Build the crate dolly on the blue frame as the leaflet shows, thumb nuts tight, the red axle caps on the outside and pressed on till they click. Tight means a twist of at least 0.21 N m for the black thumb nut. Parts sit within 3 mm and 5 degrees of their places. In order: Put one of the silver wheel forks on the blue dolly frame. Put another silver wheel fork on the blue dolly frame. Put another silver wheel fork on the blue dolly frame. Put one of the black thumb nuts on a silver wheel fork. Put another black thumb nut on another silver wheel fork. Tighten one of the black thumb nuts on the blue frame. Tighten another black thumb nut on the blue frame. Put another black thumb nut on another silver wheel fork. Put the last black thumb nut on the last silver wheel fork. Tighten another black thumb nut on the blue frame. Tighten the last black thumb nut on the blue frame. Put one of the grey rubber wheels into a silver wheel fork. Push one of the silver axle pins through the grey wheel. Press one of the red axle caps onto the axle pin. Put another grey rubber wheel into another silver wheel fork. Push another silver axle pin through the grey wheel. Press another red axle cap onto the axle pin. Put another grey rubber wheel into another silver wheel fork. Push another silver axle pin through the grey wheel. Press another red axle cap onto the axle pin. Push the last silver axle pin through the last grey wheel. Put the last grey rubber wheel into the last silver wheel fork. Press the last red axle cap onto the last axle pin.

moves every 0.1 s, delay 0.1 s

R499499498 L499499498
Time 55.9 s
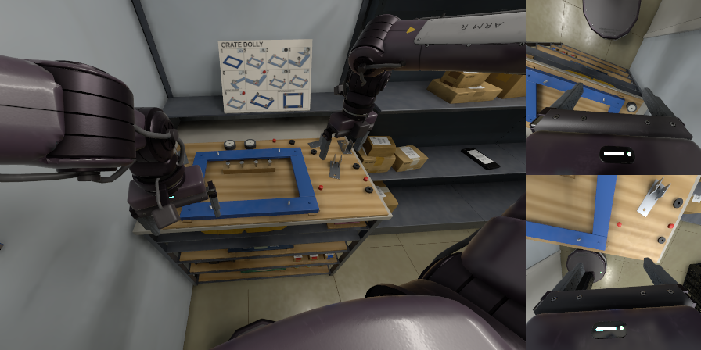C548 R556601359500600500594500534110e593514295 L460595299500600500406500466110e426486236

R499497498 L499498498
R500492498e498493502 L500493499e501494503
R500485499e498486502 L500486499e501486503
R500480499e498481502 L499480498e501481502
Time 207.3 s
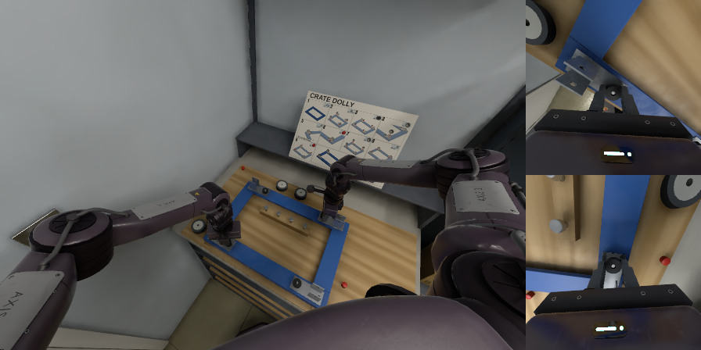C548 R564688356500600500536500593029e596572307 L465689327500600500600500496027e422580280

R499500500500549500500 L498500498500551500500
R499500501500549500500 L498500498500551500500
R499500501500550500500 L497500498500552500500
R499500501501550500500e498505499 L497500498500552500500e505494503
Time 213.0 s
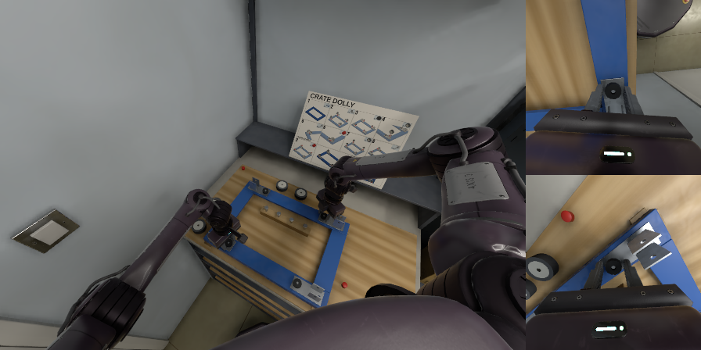C548 R564689356500600500543500410037e591563312 L465689327500600500435500424037e428611261

hold
hold
R500499499
hold
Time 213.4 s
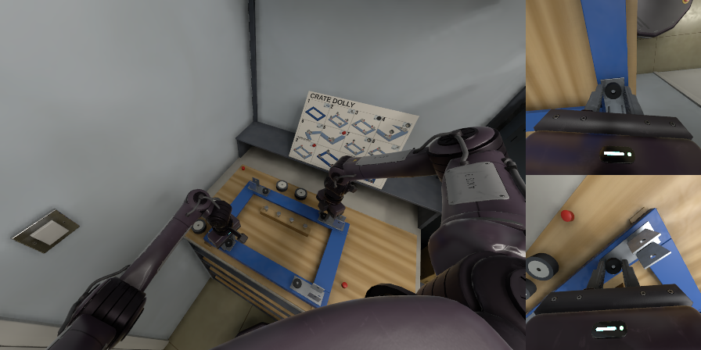C548 R564688356500600500543500410027e591563312 L465689327500600500435500424037e428611261

hold
R500499499500504500500 L499498498500504500500
R500499499500522500500 L499498498500523500500
R500499499500542500500 L499499498500543500500
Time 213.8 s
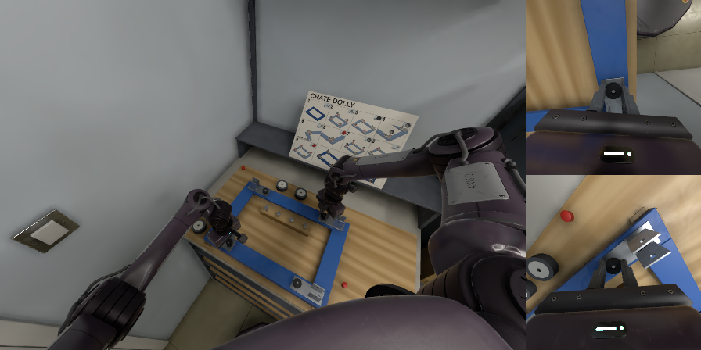C548 R564688356500600500541500409027e591563312 L465689327500600500433500425028e428611261

R500499499500550500500 L499499498500551500500
R500499499500551500500 L499499498500553500500
R500499499500551500500 L499499498500553500500
R500499499500551500500 L499499497500553500500
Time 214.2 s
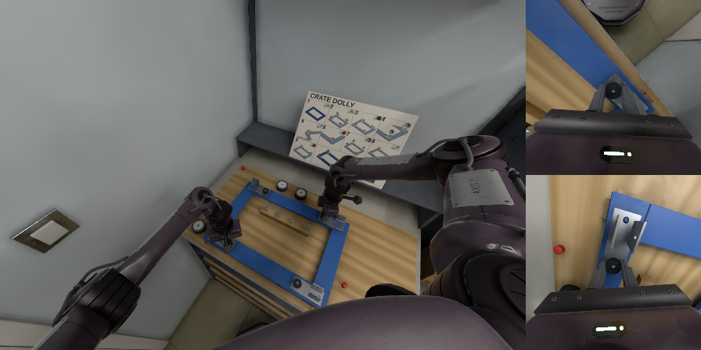C548 R564688356500600500473500404027e593567310 L465689327500600500401500487028e426607264

R500499499500552500500 L498499497500554500500
R500499499500552500500 L498499497500554500500
R500500499500551500500 L498499498500553500500
R500500499500551500500 L497499498500553501500
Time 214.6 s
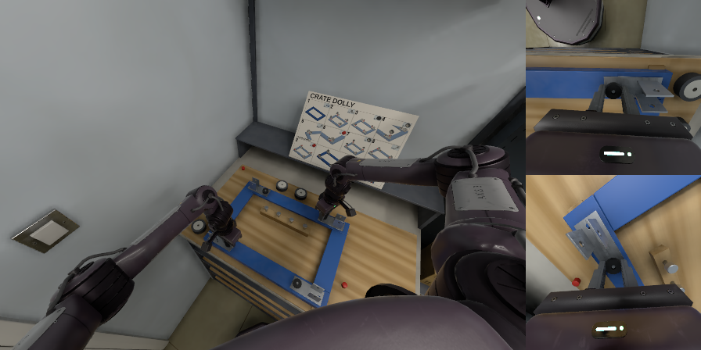C548 R564689356500600500413500451027e595570308 L465689327500600500423500563028e423603267

R500500499500552500500 L497499498500553501500e498484511
R500500499500552500500 L497499498500554501500
R500500499500551500500e498505500 L497499499500554501500
R500500499500551500500 L497499499500553501500
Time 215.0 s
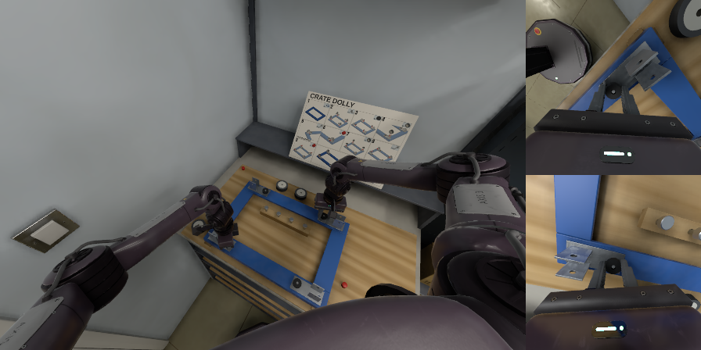C548 R564689356500600500404500527027e596573306 L466689327500600500493500600028e421597271

R500500499500551500500 L497499499501553500500
R500500499500552500500 L497499499501553500500
R500500499500552500500 L497499500501553501500
R500500499500551500500 L497499500501553501500
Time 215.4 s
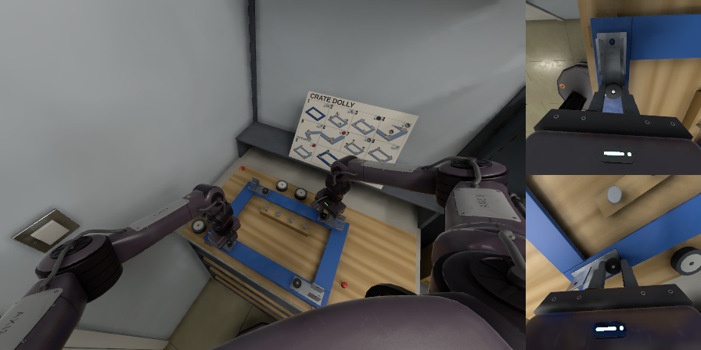C548 R564689356500600500451500587027e597576305 L465689327501600500567500574028e421592274

R500500499500551500500 L498499500501554500500
R500500499500551500500e499506498 L498499500501554500500
R500500499500551500500 L498499500501553500500
R500500499500552500500 L498499501501553500500
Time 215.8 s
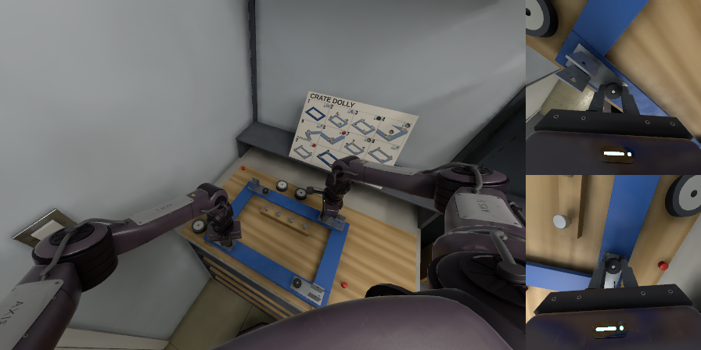C548 R564689357500600500527500596027e597579304 L465689327500600500600500502028e421586278

R500500499500552500500 L499499501501553500500
R500500499500551500500e498504499 L499499500501553500500
R500500499500551500500 L499499500501554500500
R500500499500551500500 L500499500500554500500
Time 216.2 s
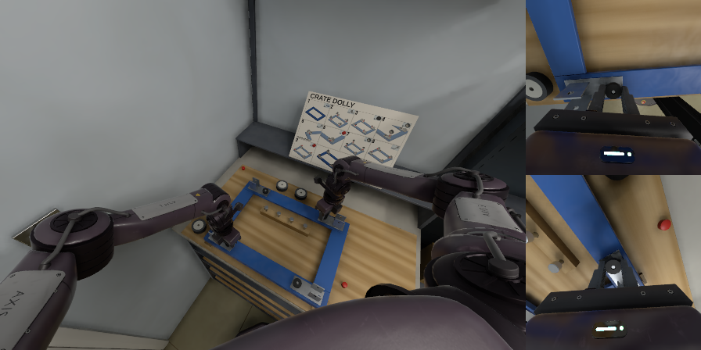C548 R564689357500600500587500549027e598581303 L465689327500600500571500430028e423580281

R500500499500552500500 L500499500500553500500
R500500499500552500500 L500499499501553500500
R500500499500551500500 L500499499500553500500
R500500499500548500500e498505500 L500499499500549500500
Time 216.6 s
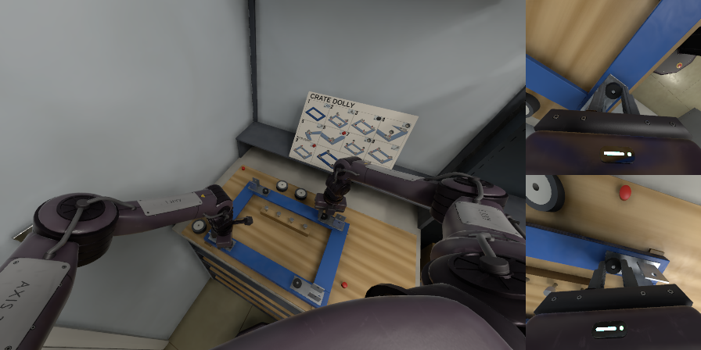C548 R564689356500600500596500473027e598584301 L465689327500600500497500400028e426573283

R500500499500530500500 L500499498500530500500
L500499498500510500500
hold
hold
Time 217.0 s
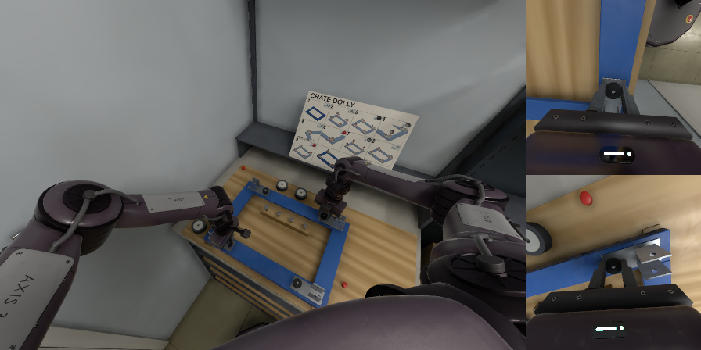C548 R564689356500600500574500433027e598584300 L465689327500600500452500412028e429569285

R500500499500500500510 L500499498500500500510
L500499498500500500509
hold
hold
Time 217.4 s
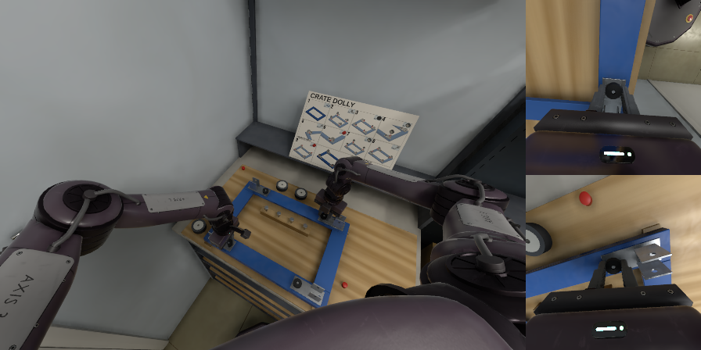C548 R564689356500600500574500433027e598584300 L465689327500600500452500412028e429569285

hold
hold
R498498498501488500500 L498499499500488500500
R498498498501467500500 L499499499500466500500
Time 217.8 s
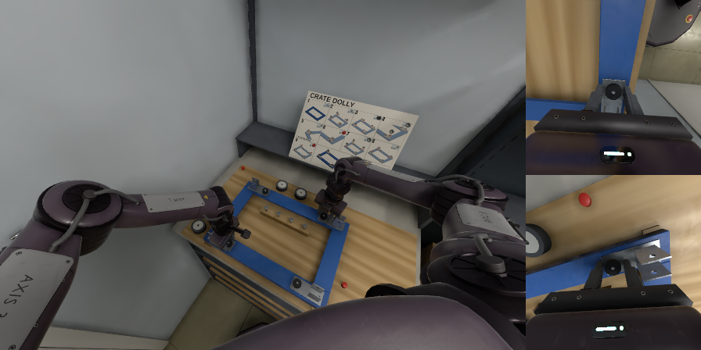C548 R564689356500600500576500435037e598584300 L465689327500600500454500411037e428568284

R499498499500453500500 L499499499501451500500
R499499499500449499500 L499500498500447500500
R500499498500449499500 L499500498500447500500
R500499498500448500500 L499499499500447500500
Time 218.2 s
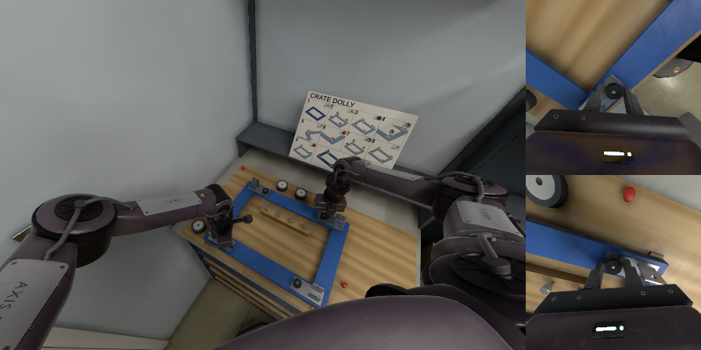C548 R564689356500600500600500498037e598583301 L465689327500600500525500403037e425574283

R500499499500449500500e496493506 L500499498501448500500
R499499499500449500500 L500499498501447500500
R499498499500448500500 L499499498500447500500
R499499498500449500500 L499500499500447500500
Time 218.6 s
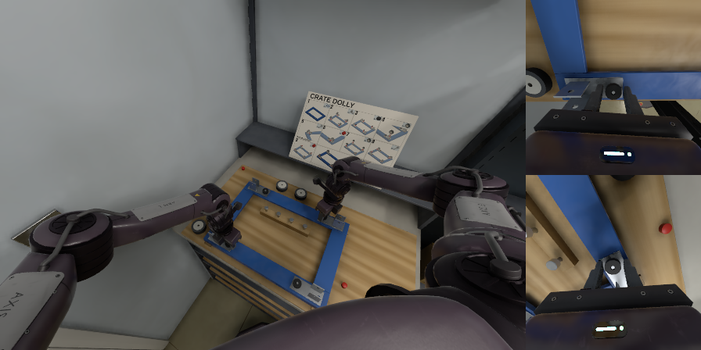C548 R564689356500600500572500570037e598580302 L465689327500600500587500451037e422581279

R499499498500449500500 L500500499500447500500
R500499498500448500500 L499499498500447500500
R500499499501448500500 L499499498500447500500
R499498499501449500500e496493507 L499499499500447500500
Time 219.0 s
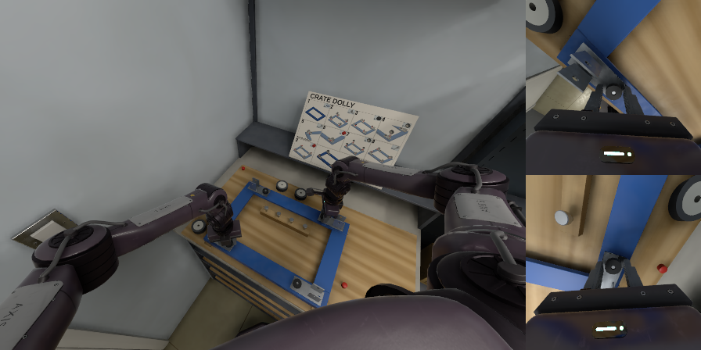C548 R564689356500600500501500600037e597578304 L465689327500600500596500529037e421588276

R499498498500449500500 L500499498500447500500
R500499499500449500500 L500500498500447500500
R500499498500449500500 L500500499501447500500
R500498499501449500500 L499499498500447500500e504508496
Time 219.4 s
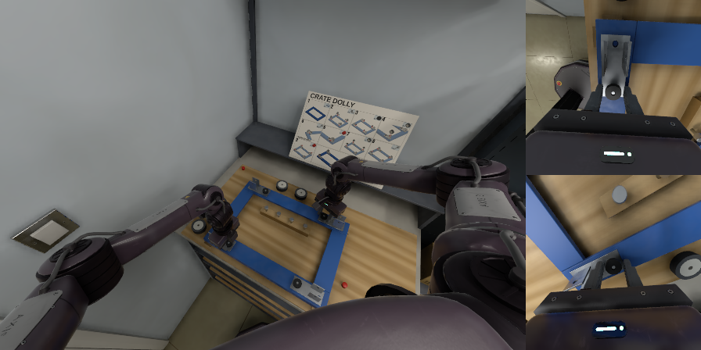C548 R564689356500600500431500572037e597575305 L465689327500600500544500590037e421594273

R499499499501449500500 L499499498500447500500
R499499498500448500500 L499499499500447500500
R499499498500448500500 L499499498500447500500
R499499499500449500500 L500499499500447500500
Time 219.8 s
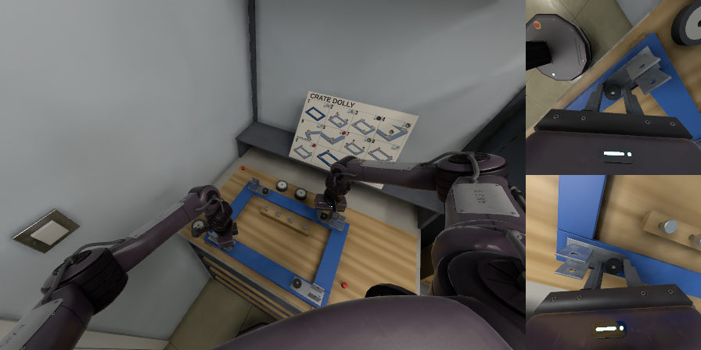C548 R564689356500600500400500501037e596573307 L465689327500600500465500594037e422598270

R499499499500449500500e493493507 L500500498500447500500
R500499499500449500500 L500500498500447500500
R500498499501449500500 L500499499500447500500
R500498498501449500500 L500499499500447500500
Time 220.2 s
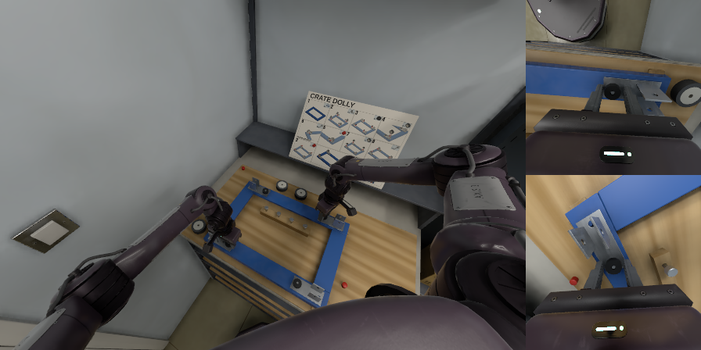C548 R564689356500600500428500431037e594570309 L465689327500600500408500539037e423604266

R500499498500449500500 L499499498500447500500
R499499499500448500500 L499499498500447500500
R499499499500460500500 L499499498500460500500
R500499498500481499500 L500499498501481500500
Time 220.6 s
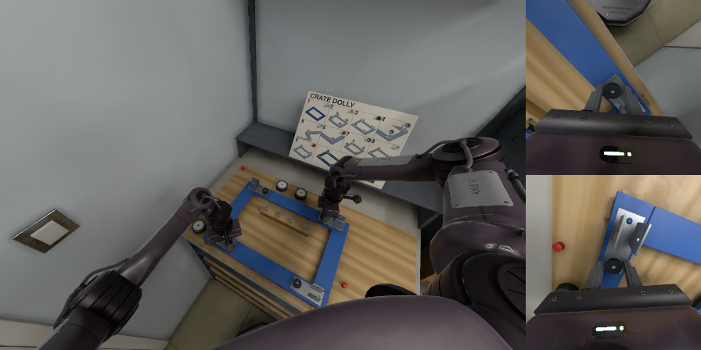C548 R564689356500600500496500400037e593567310 L465689327500600500407500462037e426608263

L500499499
L499499499500500500500
hold
hold
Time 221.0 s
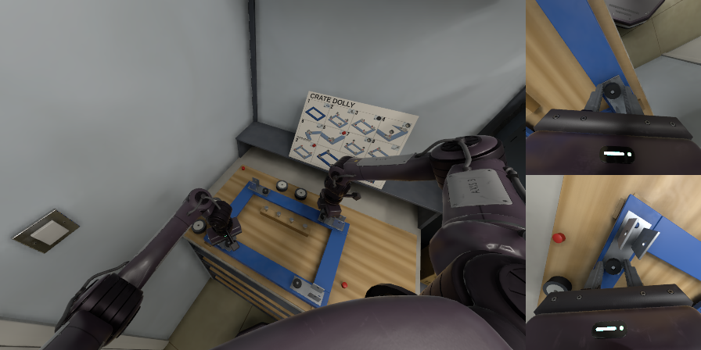C548 R564689356500600500506500400037e593567311 L465689327500600500411500454037e427610262

R499499499500500500463 L500499498500500500463
hold
hold
hold
hold
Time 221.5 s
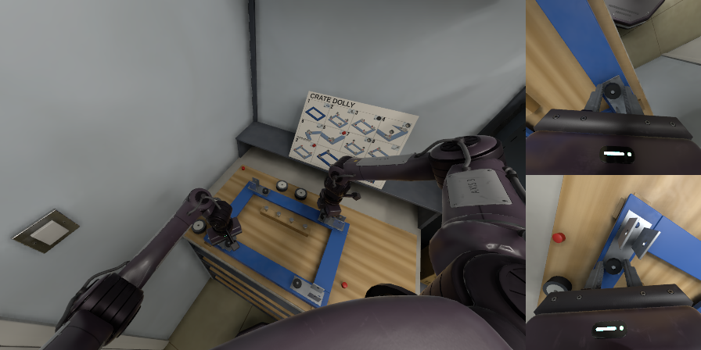C548 R564689356500600500506500400029e593567311 L465689327500600500411500454037e427609262

hold
hold
hold
hold
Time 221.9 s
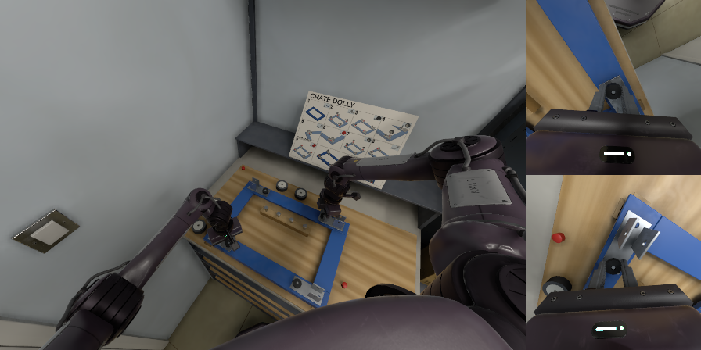C548 R564689356500600500506500400027e593567311 L465689327500600500411500454027e427609262

hold
R500498499500512500500e497501502 L499499499500512500500
R500499499500533500500 L499499499501534500500
R500499499501547500500 L499499499501548500500
R500499499501551500500 L499499499500553500500
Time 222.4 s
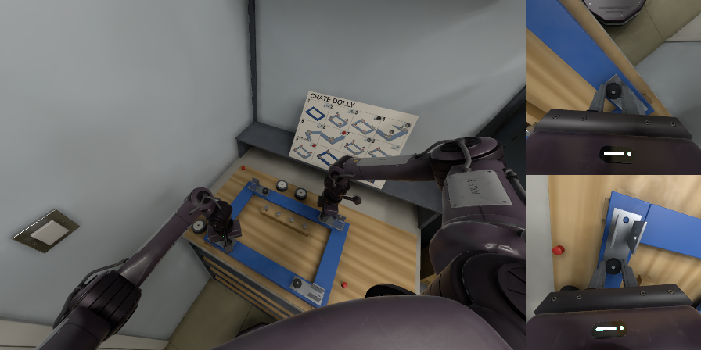C548 R564689356500600500473500404027e593567311 L465689327500600500401500486027e426608263

R500499499500551500500 L498499499500553500500e495485512
R500499499500551500500 L498499499500553500500
R500499499501552500500 L498499499500553500500
R500499499501552500500e500505499 L498499499500553500500
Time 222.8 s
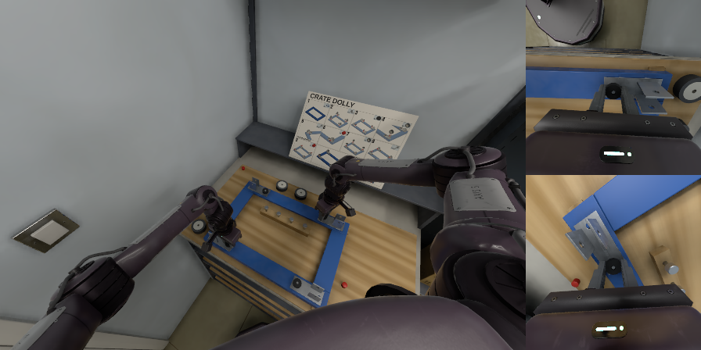C548 R564689356500600500413500451027e595571309 L465689327500600500422500562027e423603267

R500499499500551500500 L498499499500553500500
R500499499500551500500 L498499499500553500500
R500499499500551499500 L498499499500553500500
R500499499500551499500 L498499499501553500500
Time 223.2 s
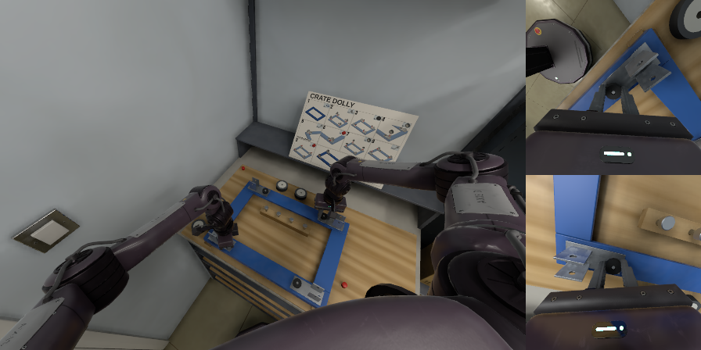C548 R564689356500600500404500527027e596573307 L465689327500600500491500600027e422598271

R500499499500552500500 L498499499501553500500
R500499499500552500500 L498499499500553500500
R500499499500551500500 L498499499501553500500
R500499499500551500500e498505500 L498499499501553500500
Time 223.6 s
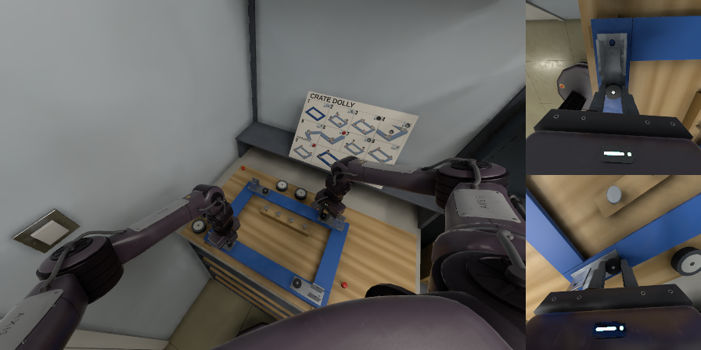C548 R564689356500600500451500587027e597576305 L465689327500600500566500575027e421593274

R500499499500552500500 L498499500500553500500
R500499499500552500500 L498499500501553500500
R500499499500551500500 L498500500501553500500e504483510
R500499499500551500500 L498500500501553500500
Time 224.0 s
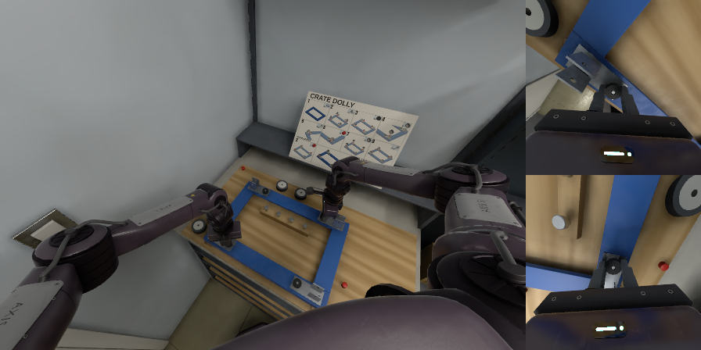C548 R564689356500600500527500596027e597578304 L465689327500600500600500503027e421587277

R500499499500551500500 L499500500501553500500
R500499499500551500500e497505500 L499500500501554500500
R500499499500551500500 L499500500501553500500
R500499499500552500500 L499500499501553500500
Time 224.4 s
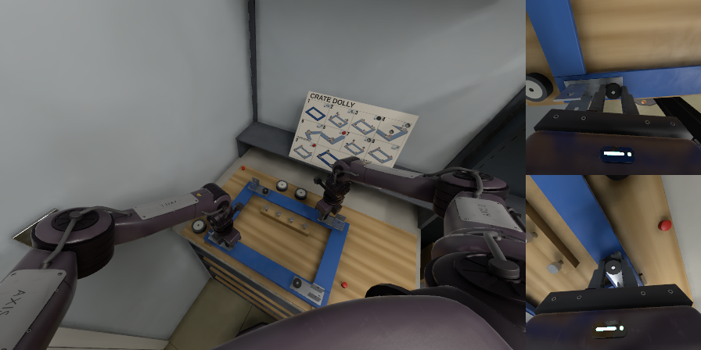C548 R564689356500600500587500549027e598581302 L465690327500600500571500429027e423580280

R500499499500551500500 L499500499501553500500
R500499499500551500500 L499500499500553500500
R500499499500552500500 L499500499500553500500
R500499499500552500500e498505499 L499500499500553500500
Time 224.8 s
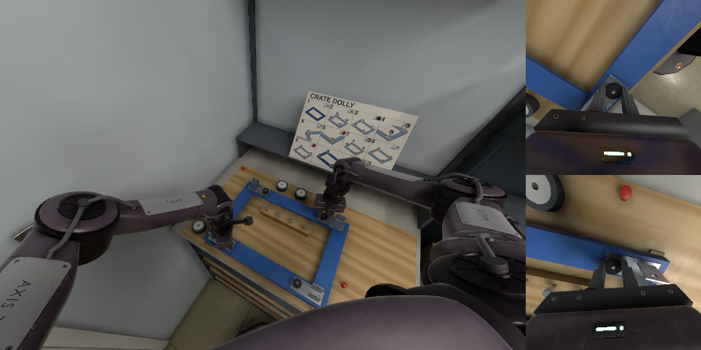C548 R564689356500600500596500473027e598584301 L465690327500600500498500400027e426573283

R500499499500539500500 L499500499500541500500
R500499499500518500500 L499500499500520500500
R500499499500505500500
hold
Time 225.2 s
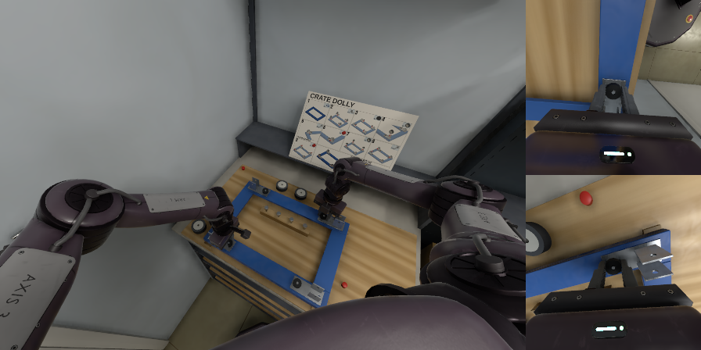C548 R564689356500600500574500433027e598585300 L465689327500600500452500413027e429568285

hold
R500499499500499500510 L499500499500499500510
hold
hold
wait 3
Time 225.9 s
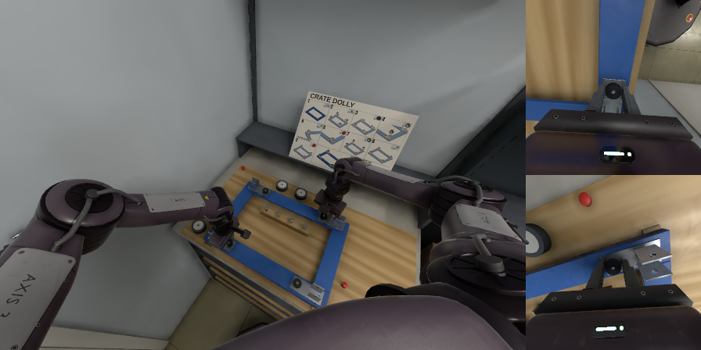C548 R565689356501600500574499433037e598585300 L465689327500600500452500412037e429568285

R498499498500488500500 L500499498500488500500
R498498497500467500500 L500498498500467500500
R499498498500453501500 L500499498500453500500
R499499499500449500500 L499500498501449500500
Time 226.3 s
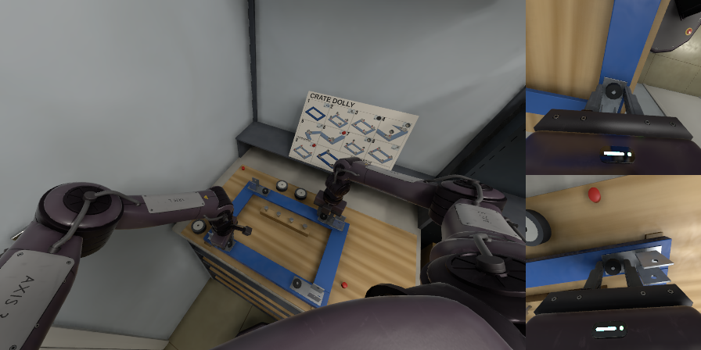C548 R564689356501600500588499452037e598584300 L465689327500600500474500404037e428570284

R500499499500449500500 L499499498501449500500
R499499499500449500500e497493506 L499499499500449500500
R500499498501449500500 L500499499500449500500
R500498499500449500500 L500500498500449500500
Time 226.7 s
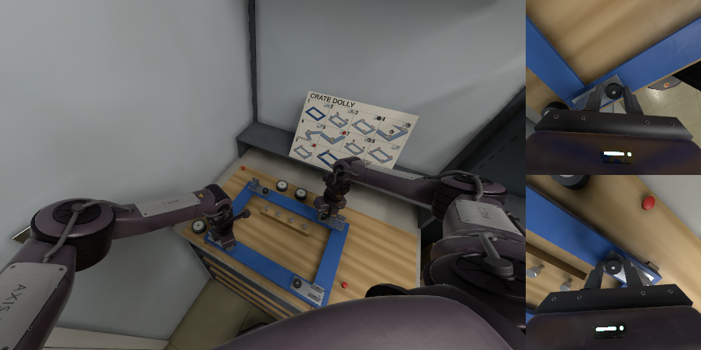C548 R564689356500600500596500528037e598582302 L465689327500600500549500413037e424577281

R500499498500449500500 L500499498500449500500
R499499499500449500500 L499499498500449500500
R499499498500448500500 L498499499501449500500
R498498499501448500500 L499500498501449500500
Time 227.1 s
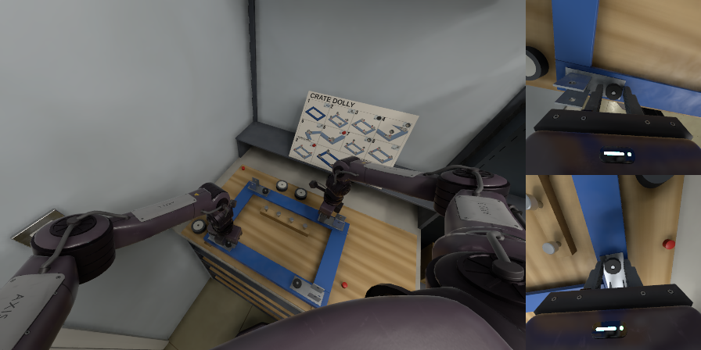C548 R564689356500600500549500587037e597579303 L465689327500600500596500473037e422583278

R500499498501449500500e497493505 L500500498500449500500
R500499498500449500500 L500499498500449500500
R500498499500449500500 L500499499500449500500
R499499499500449500500 L499500499500449500500
